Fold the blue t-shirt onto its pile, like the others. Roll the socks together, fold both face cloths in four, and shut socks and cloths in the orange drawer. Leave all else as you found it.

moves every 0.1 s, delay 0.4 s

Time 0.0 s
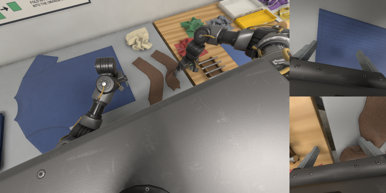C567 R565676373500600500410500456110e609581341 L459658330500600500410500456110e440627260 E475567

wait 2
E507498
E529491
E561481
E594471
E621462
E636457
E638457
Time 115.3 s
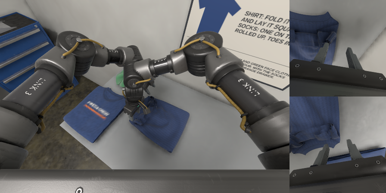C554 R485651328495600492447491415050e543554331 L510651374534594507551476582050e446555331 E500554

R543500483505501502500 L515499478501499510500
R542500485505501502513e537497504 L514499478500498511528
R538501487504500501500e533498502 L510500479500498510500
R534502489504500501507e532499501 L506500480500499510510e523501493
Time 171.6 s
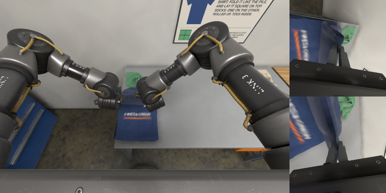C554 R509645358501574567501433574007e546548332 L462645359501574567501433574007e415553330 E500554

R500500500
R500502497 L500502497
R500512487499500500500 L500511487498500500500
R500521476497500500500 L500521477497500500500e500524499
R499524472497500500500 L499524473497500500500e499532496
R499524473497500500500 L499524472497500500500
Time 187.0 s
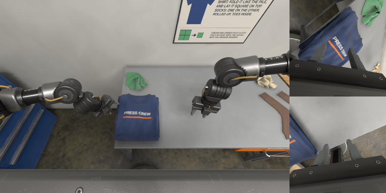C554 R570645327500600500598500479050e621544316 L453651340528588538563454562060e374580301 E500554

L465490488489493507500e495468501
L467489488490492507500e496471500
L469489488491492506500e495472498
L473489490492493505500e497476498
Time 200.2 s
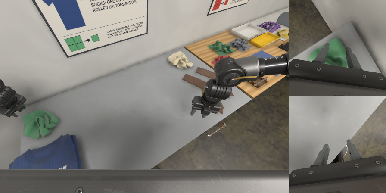C554 R569644327500600500598500479050e621544317 L318656335456589511524500597045e350555279 E500554

L496523501
L498514501500500500500
hold
L500499500500500500497
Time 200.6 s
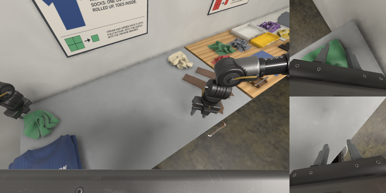C554 R569645327500600500598500479050e621544316 L316667336455589510522500598045e355562285 E500554

L500499499500500500508
hold
hold
hold
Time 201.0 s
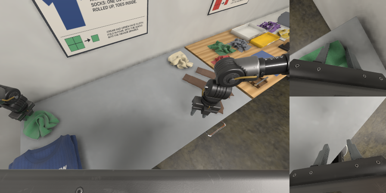C554 R570645327500600499598500479050e621544316 L315673336456589510521500598045e357567287 E500554

hold
hold
L500501500
L499502500
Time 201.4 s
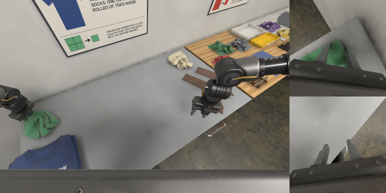C554 R569645327500600500598500479050e621544316 L314673336456589510521500598043e357567287 E500554

L499502500
L499502500
L499503500
hold
hold
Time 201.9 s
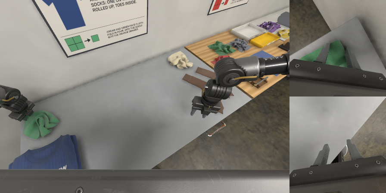C554 R569645327500600500598500479050e621544316 L314673336456589510521500598043e357568287 E500554

hold
L499503500
hold
hold
L499503500500500500494
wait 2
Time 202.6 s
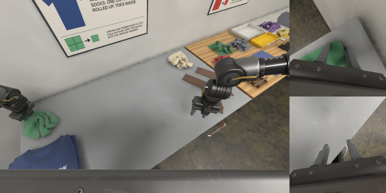C554 R569645327500600500598500479050e621544317 L314674337456589510521500598043e357568288 E500554

L499503500500500500497
hold
hold
L499503500500500500496
hold
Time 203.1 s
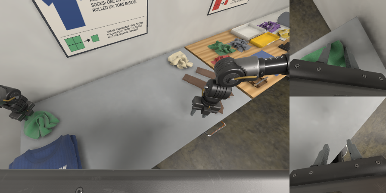C554 R569645327500600500598500479050e621544317 L314674337455589509521500598035e357568288 E500554

L499503500501500499493
hold
L500504500500500500500
hold
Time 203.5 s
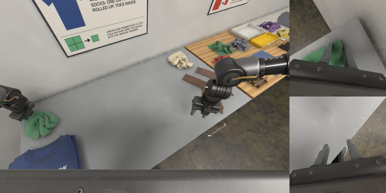C554 R569645327500600500598500479050e621544317 L314674337455589509521500598031e358568288 E500554

L500503500500500500494
hold
L499504501500500499497
hold
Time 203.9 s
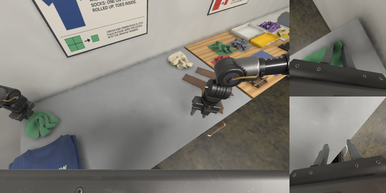C554 R569645327500600500598500479050e621544317 L313674337455589510521500598025e357568288 E500554

L500503501500501500495
hold
L500504500500500499494
L500504500500500499494
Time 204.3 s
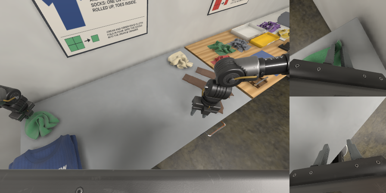C554 R569645327500600500598500479050e620544317 L313674337455589510521500598017e357568288 E500554

hold
L500503500
hold
L500504501
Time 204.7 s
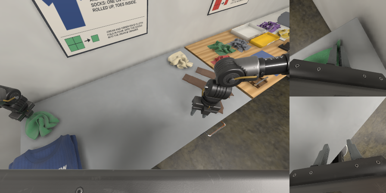C554 R569645327500600500598500479050e621544317 L313674337455589510521500598007e357568288 E500554

hold
hold
hold
hold
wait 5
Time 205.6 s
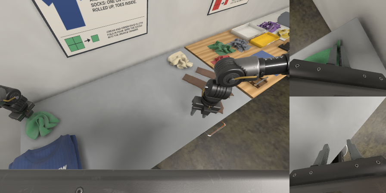C554 R569645327500600500598500479050e620544317 L313674337455589510521500598007e357568288 E500554

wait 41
L504492500500500500500
L508479499501501501500
L511466498501502502500
L515457497500502502500
L517453498500502502500
L518453500500502502500
L519454501501503502500e492476487
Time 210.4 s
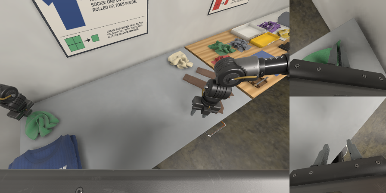C554 R570645327500600499598500479050e621544316 L315669336455588510522500598006e356564285 E500554

L520454501501505503500
L521454502500505503500
L523453503500505502500
L524453504500506502500
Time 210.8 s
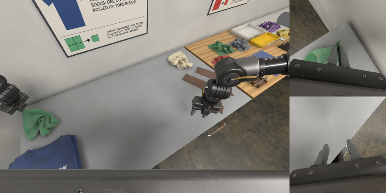C554 R569645327500600499598500479050e621544317 L323647336452587513526499597006e350554277 E500554

L525454504500506503500e502480501
L526457505501505503500e506473509
L527458506501505502500e510464512
L529460507500505502500e514456514
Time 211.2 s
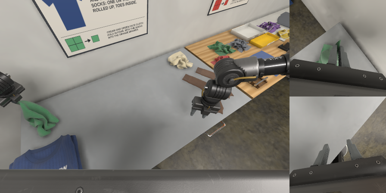C554 R569645327500600499598500479050e621544317 L332630337450585518532499595006e348546273 E500554

L530462506500506502500e517457514
L531465507500507502500e517462512
L533468508500509502500e517467511
L536470511500510501500e519468512
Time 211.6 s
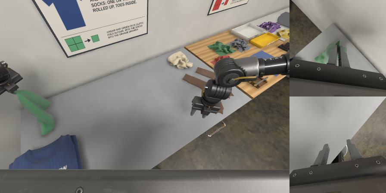C554 R570645327500600499598500479050e621544316 L345609339449582525542499591006e350534275 E500554

L539470513500511500500e522467512
L542471514500511500500e527464512
L544473515500511501500e528467512
L546475515500511501500e527473513
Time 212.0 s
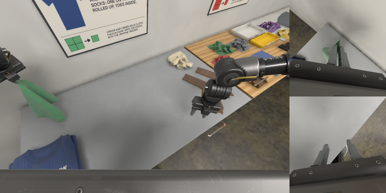C554 R569645327500600500598500479050e621544316 L359594343450580531552500585006e356517280 E500554

L547478515501511500500e526479514
L546481515501511500500e526482514
L546485515500511500500e527485514
L546490514500511500500e526488514
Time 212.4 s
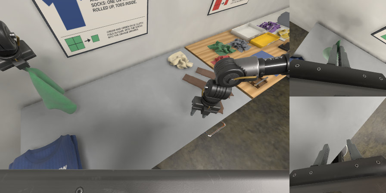C554 R569645327500600499598500479050e621544316 L375583349454580539564500577006e367502285 E500554

L548492513500512500500e526490514
L548494511500512500500e526491514
L548495510500512500500e526492513
L549496509500512500500e526494513
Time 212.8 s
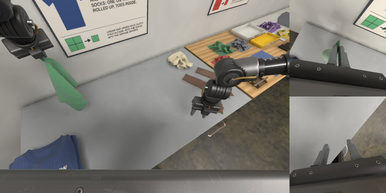C554 R569645327500600500598500479050e621544317 L398574357461579547577500564006e379494292 E500554

L550496509500512499500e526495512
L550496509500512499500e527495511
L551497508500513500500e528496511
L551498507501513500500e529497511
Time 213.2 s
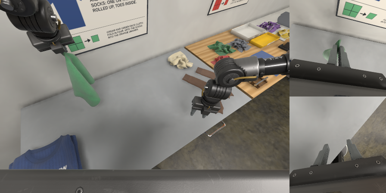C554 R569645327500600500598500479050e621544316 L419571362470579553587500549006e391490298 E500554

L551498506501512500500
L547498505500510500500
L541499504500509499500
L532499503500508499500
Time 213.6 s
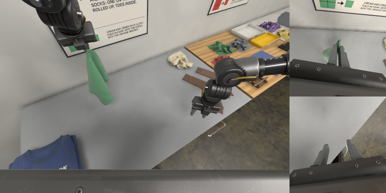C554 R569645327500600500598500479050e621544316 L441570366480579558595501532006e404488304 E500554

L522499502500506500500
L512500501
hold
hold
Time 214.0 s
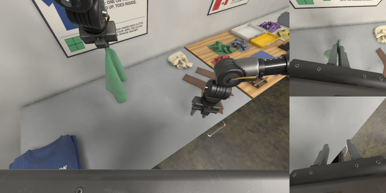C554 R569645327500600499598500479050e620544316 L460570368489579560598500517006e415488308 E500554

hold
hold
hold
L499499500
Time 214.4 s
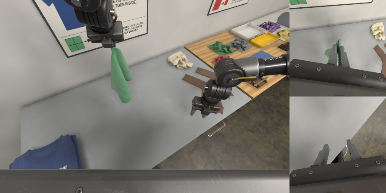C554 R569645327500600500598500479050e621544316 L465570369491579561599500514006e419488310 E500554

hold
hold
hold
hold
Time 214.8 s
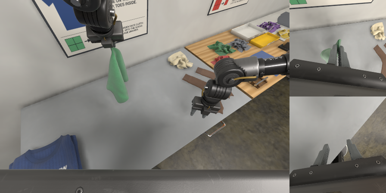C554 R569645327500600500598500479050e621544316 L465570369492579561599500514006e419488310 E500554

hold
hold
hold
hold
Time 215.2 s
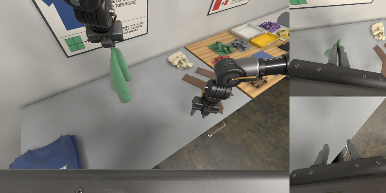C554 R569645327500600500598500479050e621544316 L465570369492579561599500514006e419488309 E500554

hold
hold
R500499500 L500499499
R500494500e499493500 L500494499e500492498
